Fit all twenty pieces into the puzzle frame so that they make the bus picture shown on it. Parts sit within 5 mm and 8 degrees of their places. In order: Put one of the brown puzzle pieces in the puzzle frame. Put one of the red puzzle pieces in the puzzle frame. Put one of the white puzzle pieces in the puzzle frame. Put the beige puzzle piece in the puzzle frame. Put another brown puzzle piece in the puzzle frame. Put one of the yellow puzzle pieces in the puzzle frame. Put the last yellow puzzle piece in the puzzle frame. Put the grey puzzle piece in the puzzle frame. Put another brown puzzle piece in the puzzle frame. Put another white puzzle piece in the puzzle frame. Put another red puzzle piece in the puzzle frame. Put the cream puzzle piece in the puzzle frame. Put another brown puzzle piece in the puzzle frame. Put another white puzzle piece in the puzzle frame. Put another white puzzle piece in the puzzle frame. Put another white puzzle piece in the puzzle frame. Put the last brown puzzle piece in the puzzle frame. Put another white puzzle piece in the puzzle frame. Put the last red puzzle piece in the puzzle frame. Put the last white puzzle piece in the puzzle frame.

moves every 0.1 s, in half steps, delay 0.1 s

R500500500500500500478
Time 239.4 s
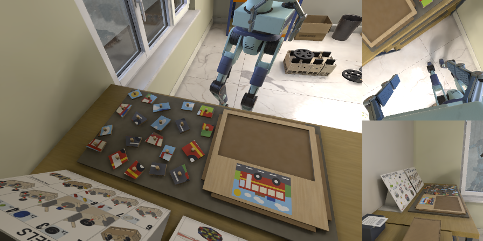C552 R580584409500600500422500562138e593472484

R493500498
R486502497500500500460
R470506495500500500465
R455508491500500500460
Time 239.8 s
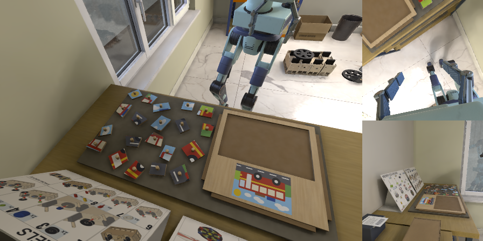C552 R576584408500600500422499562104e592473483

R437508486500500500470
R422510483500500500463
R413512482
R404514482499500501466
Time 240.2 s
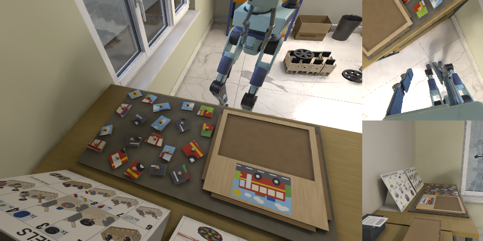C552 R560586405500600501422500562053e586476477

R407514482
R411512483
R421510485
R435510488
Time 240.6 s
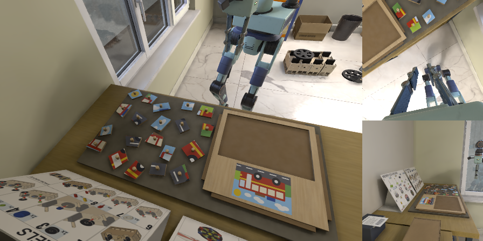C552 R539589400500600500422500562030e576481471

R452508491
R469504494
R483502497
R493500498500500500500
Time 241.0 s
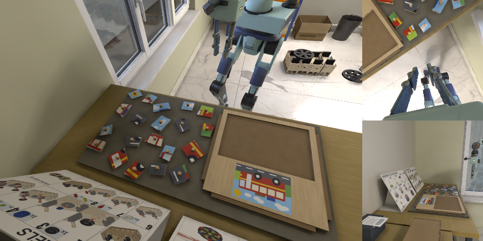C552 R533590399500600500422500562030e572483468

hold
hold
hold
B503499501
B509496505
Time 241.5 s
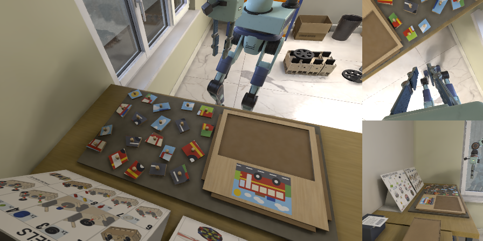C552 R532590399500600500422500562030e572483468

B519493510
B529489515
B538486519
B544483522
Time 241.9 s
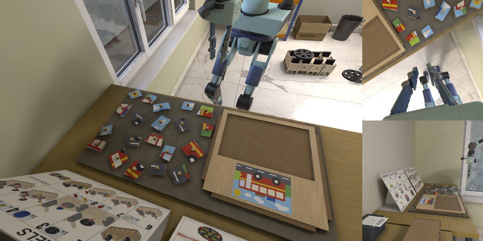C552 R526590389500600500419500559030e563483460

B550481526
B556480529
B560479531
B562478532
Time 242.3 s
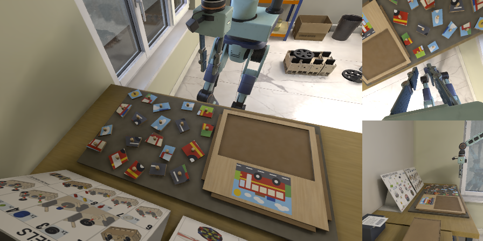C552 R516590369500600500414500552030e546483443

B563477532
B563477532
B560478531
B556480529
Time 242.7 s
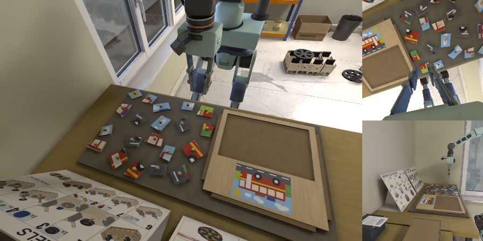C552 R505590345500600500410500543030e529483421

B551481526
B545484523
B537486519
B529489515
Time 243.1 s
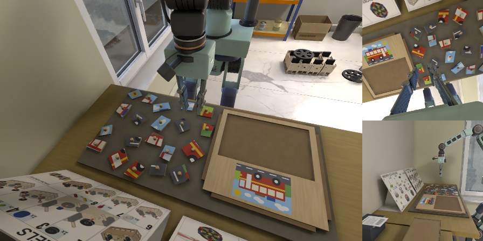C552 R499590325500600501407500536030e517483404

B520492511
B511496506
hold
hold
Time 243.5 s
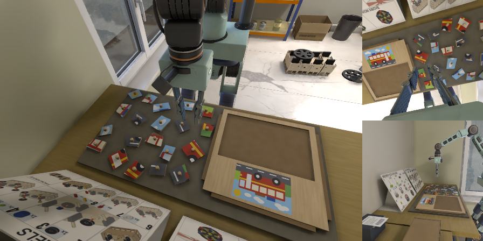C552 R498590321500600501406500534030e514483399

hold
R500500500
hold
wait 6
R497506495500496500500
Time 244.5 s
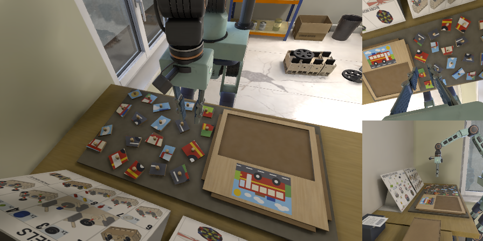C552 R498590321500600500406500534030e514483399

R495516489500490500500
R490526483500482500500
R486536476500476500500
R483548468500476500500
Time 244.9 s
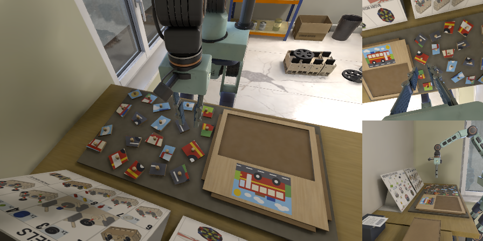C552 R497594318500600500403500524030e512487394

R481556460500474500500
R478562455498474501500
R477564456498474501500
R477564458498474501500
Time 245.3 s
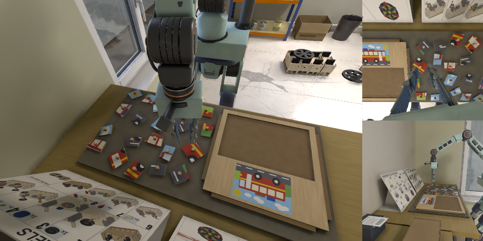C552 R492609308500600501400500502030e506498384

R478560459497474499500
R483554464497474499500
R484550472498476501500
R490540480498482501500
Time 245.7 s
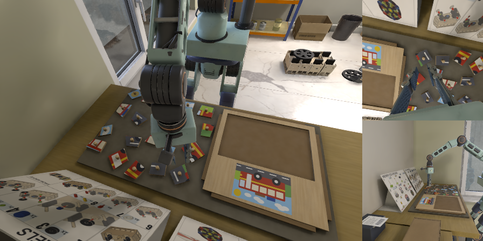C552 R488620301500600500401500485030e502509376

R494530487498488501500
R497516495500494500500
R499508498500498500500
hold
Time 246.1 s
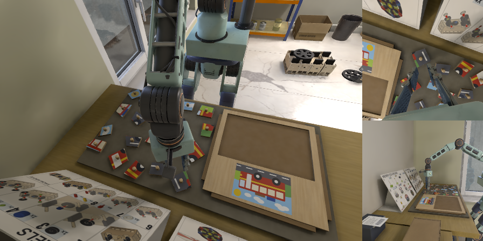C552 R487626299500600501403500477030e500513374

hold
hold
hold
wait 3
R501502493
